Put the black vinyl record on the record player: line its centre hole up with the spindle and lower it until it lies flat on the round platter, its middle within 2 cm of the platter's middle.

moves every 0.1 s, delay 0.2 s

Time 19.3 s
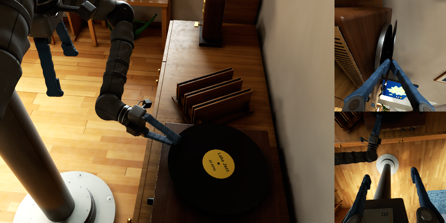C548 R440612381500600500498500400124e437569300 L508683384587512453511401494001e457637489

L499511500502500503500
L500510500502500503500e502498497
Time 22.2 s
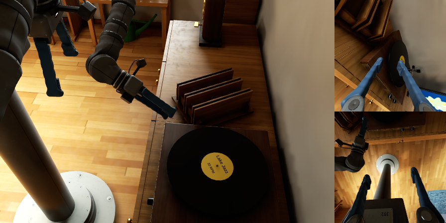C548 R440612381500600500498500400124e437569300 L502678411581553473530424442045e461614504

L516499533522500507500
L517500533523499507500
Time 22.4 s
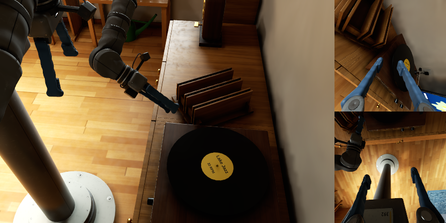C548 R440612381500600500498500400124e437569300 L505678416579558480532433433045e462608505

L517501533523499507500
L517502532523500506500
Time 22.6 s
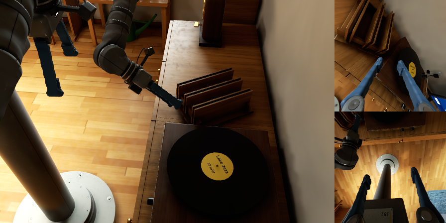C548 R440612381500600500498500400124e437569300 L507678421576563487535443425045e463603505

L518503532523500506500
L518505531523500506500
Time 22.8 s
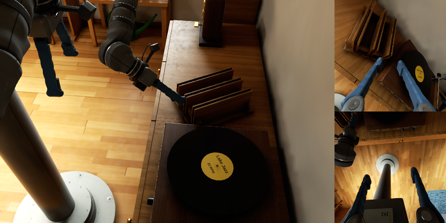C548 R440612381500600500498500400124e437569300 L510678427574567496537455419045e463598505

L519507529523499507500
L520509528522499506500
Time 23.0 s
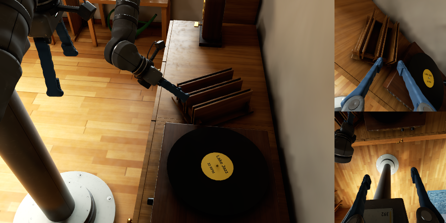C548 R440612381500600500498500400124e437569300 L513678432572570505538467413045e464595503

L518512523520500506500
L516513518517500505500
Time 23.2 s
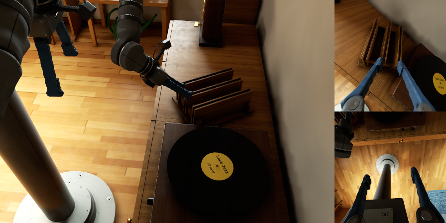C548 R440612381500600500498500400124e437569300 L516680437569571514539480410045e465593501

L510509511512500503500
hold
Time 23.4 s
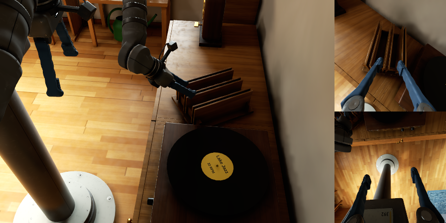C548 R440612381500600500498500400124e437569300 L519682441567571522539492408045e466592498

hold
hold
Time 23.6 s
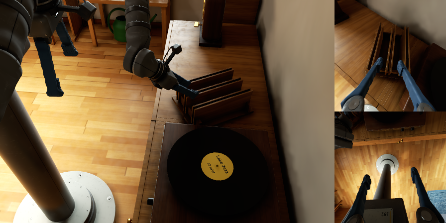C548 R440612381500600500498500400124e437569300 L521683443565571528540499408045e466593495

hold
hold
hold
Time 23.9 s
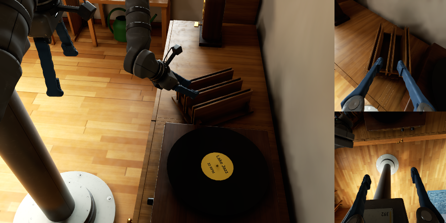C548 R440612381500600500498500400124e437569300 L521683443565570528540500408045e467593494

L500501500
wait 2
L500501500
hold
